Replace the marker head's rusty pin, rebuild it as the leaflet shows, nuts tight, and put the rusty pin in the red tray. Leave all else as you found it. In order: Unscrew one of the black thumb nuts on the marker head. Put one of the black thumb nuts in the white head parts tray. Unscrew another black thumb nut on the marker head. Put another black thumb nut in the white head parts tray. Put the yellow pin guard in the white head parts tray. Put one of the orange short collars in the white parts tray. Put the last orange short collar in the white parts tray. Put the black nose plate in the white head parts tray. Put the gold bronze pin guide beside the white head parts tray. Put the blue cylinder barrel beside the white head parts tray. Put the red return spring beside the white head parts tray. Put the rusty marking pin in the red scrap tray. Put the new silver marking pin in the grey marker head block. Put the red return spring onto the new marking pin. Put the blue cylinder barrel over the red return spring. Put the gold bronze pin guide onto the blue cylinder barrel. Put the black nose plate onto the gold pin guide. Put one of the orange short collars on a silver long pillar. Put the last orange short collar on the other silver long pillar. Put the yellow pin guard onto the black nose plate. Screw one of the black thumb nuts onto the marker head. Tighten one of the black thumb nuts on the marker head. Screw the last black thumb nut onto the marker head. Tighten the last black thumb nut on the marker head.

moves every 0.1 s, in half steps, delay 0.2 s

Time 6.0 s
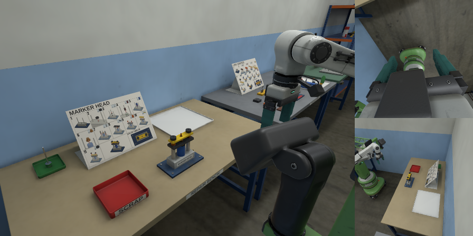C526 R573575390500600500581500559094e652546373

hold
R500494500
R500484500e500484500
R500468500e500468500
R500454500e500456500
R500446500e497452499
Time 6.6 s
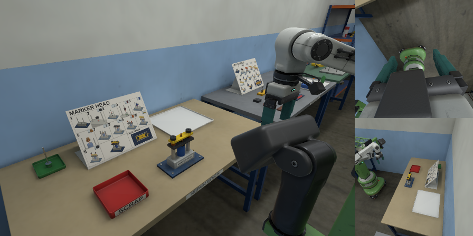C526 R573572390500600500581500559094e652542373

R499450498e497454499
R499460498e500460500
R500460500e500460500
R500460500e500460500
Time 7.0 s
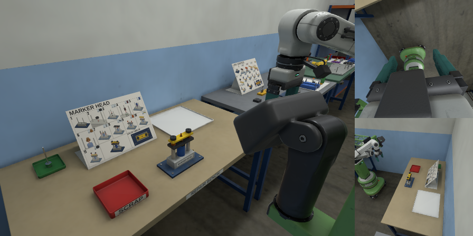C526 R573561390500600500581500559094e652533373

R500460500e500462500
R502462499e500462500
R502462499e502462499
R500464500e503462501
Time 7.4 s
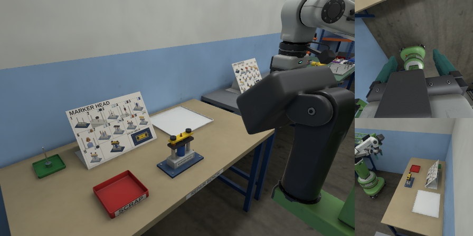C526 R573553390500600500581500559094e652524373

R500472500e503466503
hold
hold
hold
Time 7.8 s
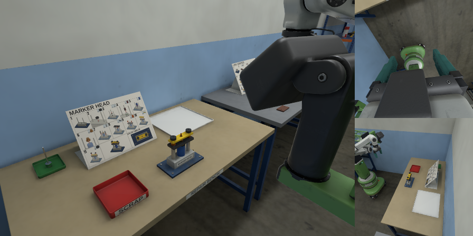C526 R573548390500600500581500559094e652518373

hold
hold
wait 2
R500498500 B503498500
B506496500
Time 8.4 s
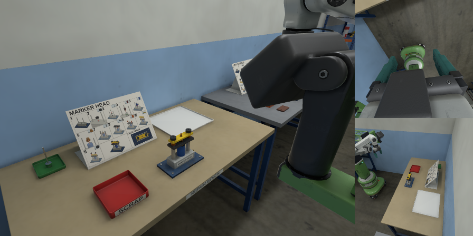C526 R573548390500600500581500559094e652518373

B509494500
B513492500
B516490500
B519488500
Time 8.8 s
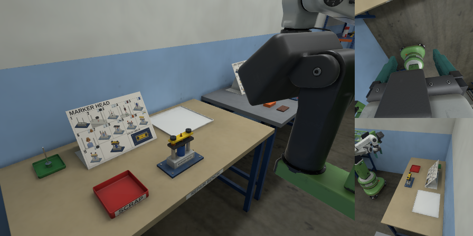C526 R573547394500600500581500559094e652518378

B521486500
B524484499
B528483499
B530481500
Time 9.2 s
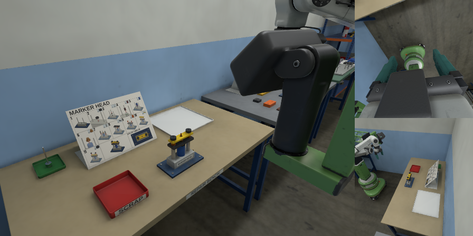C526 R573548404500600500581500559094e651518389

B532479500
B535478500
B537477500
B538476499
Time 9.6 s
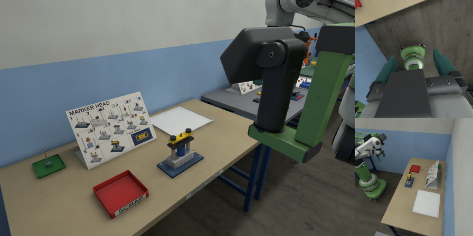C526 R572548421500600500581500559094e650518406

B539475499
B541474500
B542473500
B542473499
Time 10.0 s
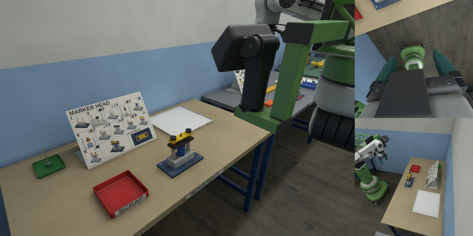C526 R571548441500600500581500559094e649518427

B543473499
B543472500
B543472500
B543473499
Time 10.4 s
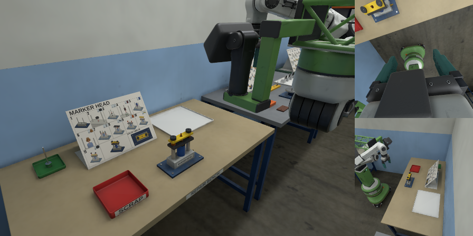C526 R569548467500600500581500559094e648518449

B542473499
B541474500
B540475500
B539475499
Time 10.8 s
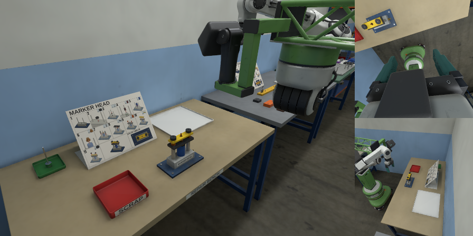C526 R569548486500600500581500559094e647518471

B537476499
B535477500
B533479500
B531481500
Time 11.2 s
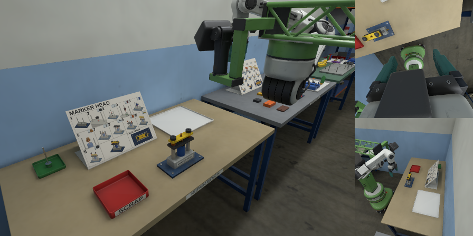C526 R568548506500600500581500558094e646518491

B529482500
B526483499
B523485499
B520487500
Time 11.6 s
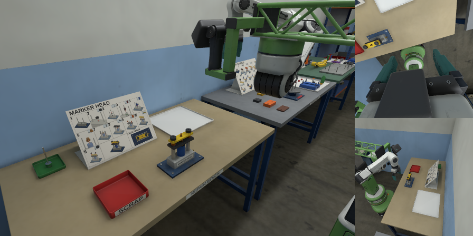C526 R567548524500600500581500558094e645518506

B517489500
B514491500
B511493500
B507495500
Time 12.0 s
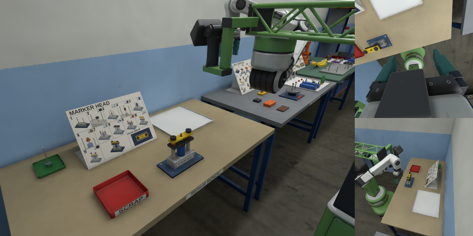C526 R566548533500600500581500558094e645518515

B504498500
hold
hold
hold
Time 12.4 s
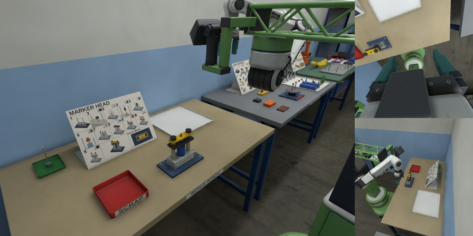C526 R566548536500600500581500558094e645518518

hold
hold
hold
B496500500
B486499500
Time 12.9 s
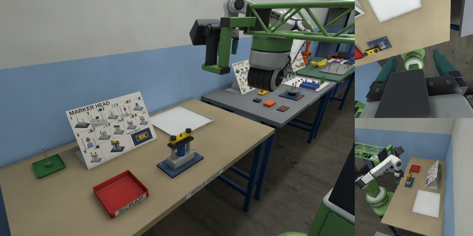C526 R566548536500600500581500558094e645518518

B474498499
B470498499
B477499500
hold
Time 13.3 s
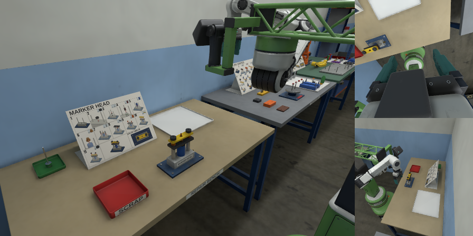C526 R573547528500600500581500558094e651518510

hold
hold
hold
hold
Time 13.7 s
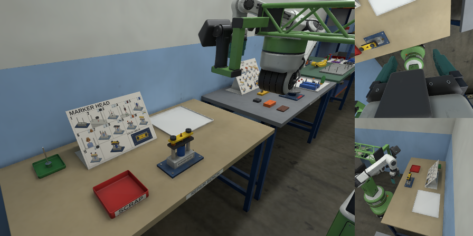C526 R574548526500600500581500558094e652518509

hold
hold
R487508495500502500460
R468518488500504500460
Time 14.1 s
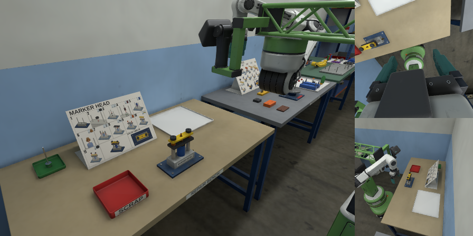C526 R574548526500600500581500558094e653518508

R446534478500504500460
R430548470500504500500
R421556465500504500460
R421558461500506500462
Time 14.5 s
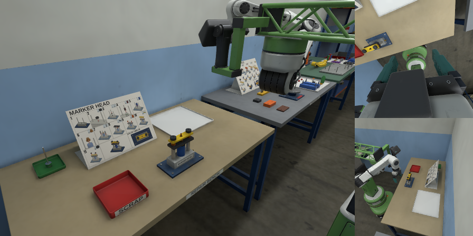C526 R561556521500600500583500556077e646517513

R422562458501506502500
R424564457501506502500e430514544
R425564454501506502500e422530550
R426564452499506503500e417530545
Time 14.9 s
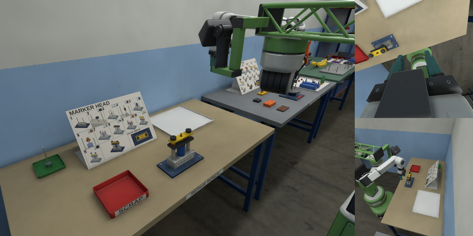C526 R547567514501600500585499552046e632517522

R428564451498508501500
R430564450500508500500
R433566447501508502500
R434566444501506502500
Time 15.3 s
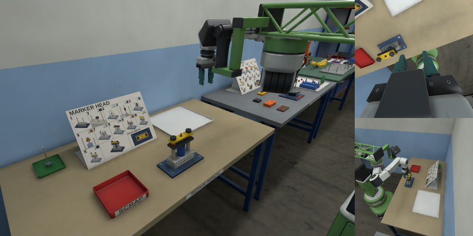C526 R530583502501600500588499547044e613521530

R435564443501506502500
R435564442501508502500
R437562438499508503500
R438560435498508501500e396528498
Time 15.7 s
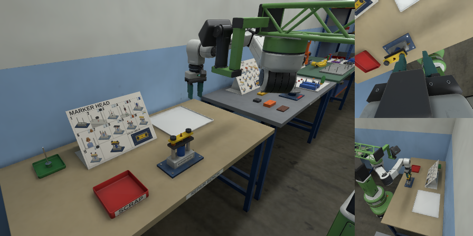C526 R516597490500600500591499542044e592526534

R439558433500506500500
R441556430501506502500
R443554427501506502500
R445548421499506503500
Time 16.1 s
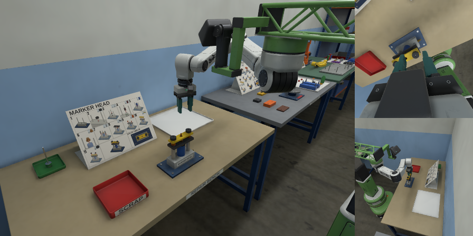C526 R504609476500600500593499538044e569532532

R446542419498506501500e402530462
R452536421
R463524437501504502500
R479514457501504502500
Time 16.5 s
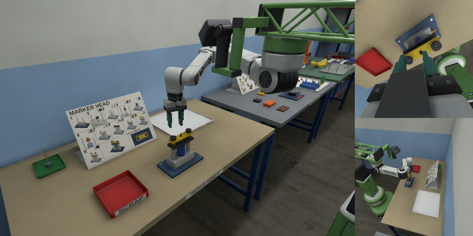C526 R494617461501600500594499535044e548540525

R490504478
hold
hold
R500500500
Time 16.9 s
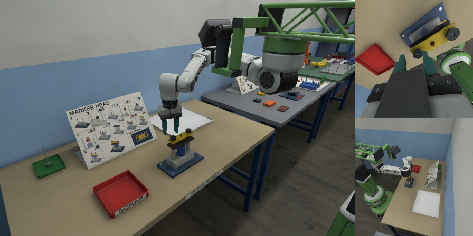C526 R491619455500600500594500533044e542542521

hold
R505502498
R516506497
R520514496
R514524498
R504532500
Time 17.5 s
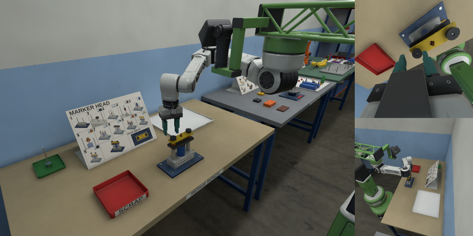C526 R493620455500600500594500533044e543543522

R500534500e495518498
R500526500
R502512499
hold
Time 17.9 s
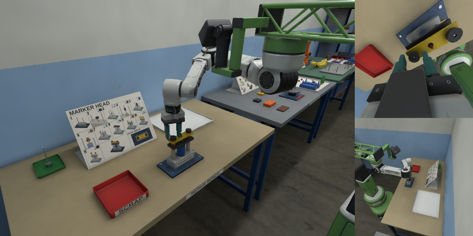C526 R494627454500600500594500533044e542546522

hold
hold
R499500498500500500460
R499500498500500500460
R500498500500500500460
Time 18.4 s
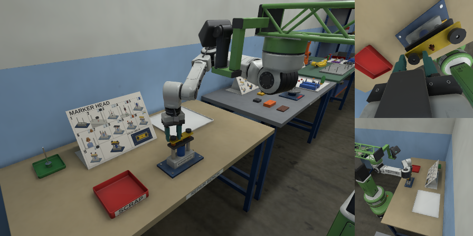C526 R494628454500600500594500533044e542547522

hold
hold
R500500500500500500465
hold
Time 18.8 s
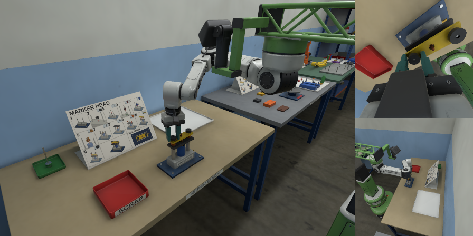C526 R494628454500600500594500533027e543547522

hold
R500500500500474500500
R500500500500428500500e496490495
R500500500500394500500
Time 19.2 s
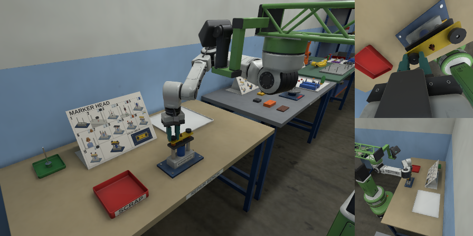C526 R494628454500600500592500539027e543547522

R500500500500382500500e496484495
R500500500500380500500
R500500500500380500500e495484494
R500500500500380500500
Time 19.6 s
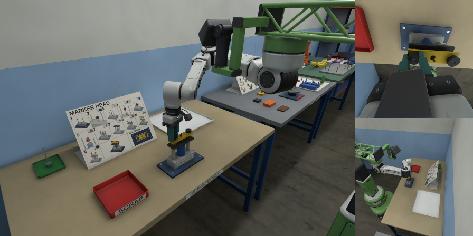C526 R494628454500600500534500594027e542544521

R500500500500380500500e499486498
R500500500500380500500
R500500500500380500500e499486498
R500500500500380500500
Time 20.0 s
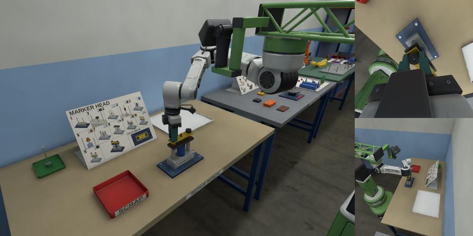C526 R494628454500600500441500581027e541541521

R500500500500380500500e498482496
R500500500500380500500
R501500502500380500500e498488496
R500500500500380500500
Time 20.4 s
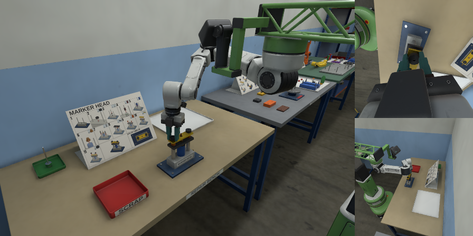C526 R494628454500600500400500507027e541538520

R500500500500380500500e499488498
R500500500500380500500
R500500500500380500500e498488496
R498500501500380500500
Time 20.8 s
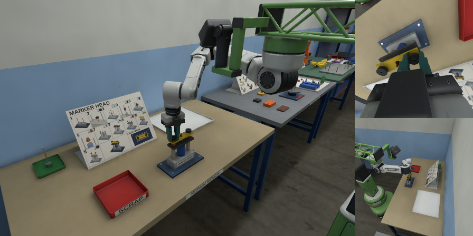C526 R494628454500600500431500428027e540536519

R498500501500380500500e498488496
R498500501500380500500
R498500501500380500500e498488496
R498500501500380500500
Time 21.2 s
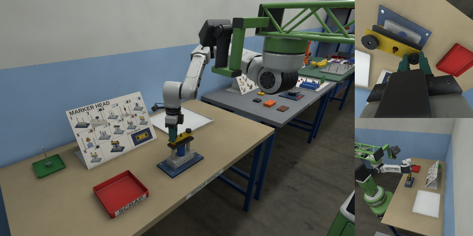C526 R494627454500600500511500401027e540534518

R500500500500380500500e498490496
R500500500500408500500
R500500500500454500500
R500500500500486500500
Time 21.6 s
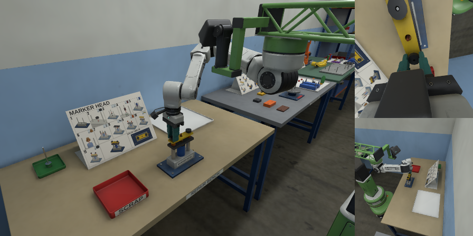C526 R494627454500600500572500431027e540532517

hold
hold
R500500500500500500510
hold
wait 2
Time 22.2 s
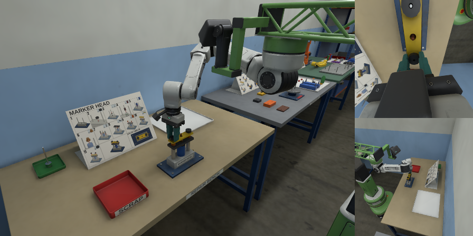C526 R494627454500600500576500435027e540532517

hold
hold
R500500500500508500500
R500500500500548500500e500500500
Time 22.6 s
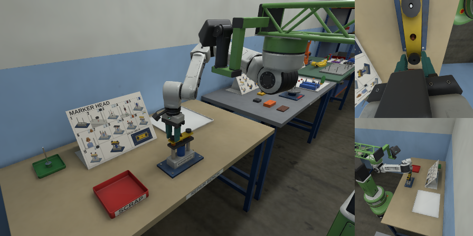C526 R494628454500600500576500435037e540532517

R500498500500590500500
R500498500500612500500e501506502
R500500500500616500500
R499500498500616500500e502506504
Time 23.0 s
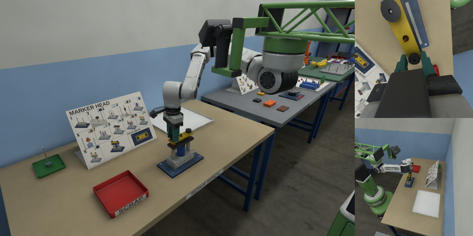C526 R494627455500600500532500405037e540533518

R500500500500616500500
R500498500500616500500e501508502
R502500499500616500500
R502500499500616500500e501508502
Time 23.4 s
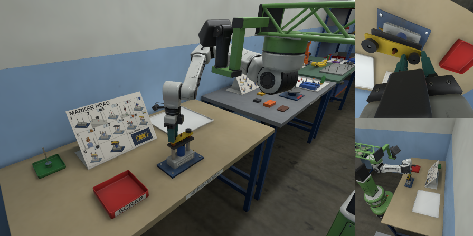C526 R494627454500600500441500419037e540535519

R500500500500616500500
R500500500500614500500e501508502
R500500500500614500500
R500498500500616500500e501510502
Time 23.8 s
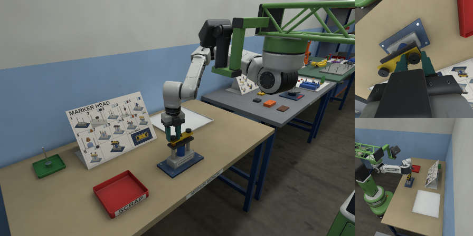C526 R494628454500600500402500479037e541537519

R500498500500616500500
R501500497500616500500e502508504
R502500499500616500500
R500500500499616498500e501510502
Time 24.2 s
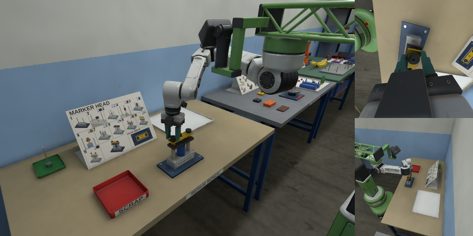C526 R494628454500600500426500568037e541539520

R500500500499616498500
R500500500500616500500
R500500500500616500500e501512502
R500498500500616500500
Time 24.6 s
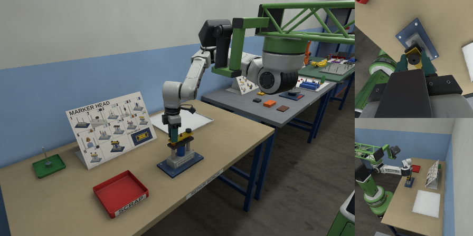C526 R494628454500600500502500600037e542542521

R500498500500616500500e504510505
R502500499500616500500
R502500499500616500500e504514505
R500500500500616500500
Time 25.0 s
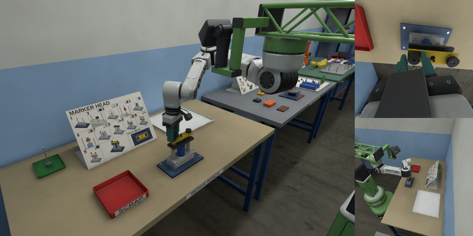C526 R494628454500600500569500572037e542545522

R500498500500608500500e500510500
R500500500500568500500
R500500500500526500500
hold
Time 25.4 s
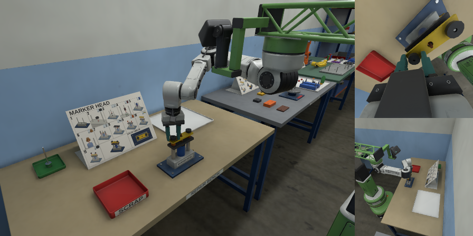C526 R494628454500600500600500508037e543547522

hold
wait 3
R501498497
hold
hold
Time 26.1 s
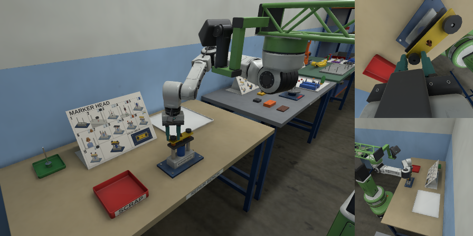C526 R494627454500600500600500508037e543547522

hold
R500500500500500500463
hold
hold
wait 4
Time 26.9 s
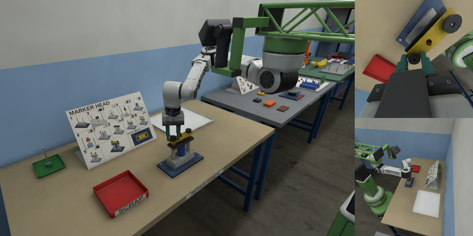C526 R494627454500600500600500508028e543547522

hold
R500500500500474500500
R500500500500430500500
R500500500500398500500e496484495
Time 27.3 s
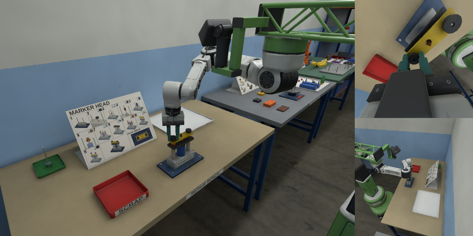C526 R494627454500600500599500515027e543547522

R500500500500386500500
R500500500500384500500e496484495
R500500500500384500500
R500500500500384500500e499482498
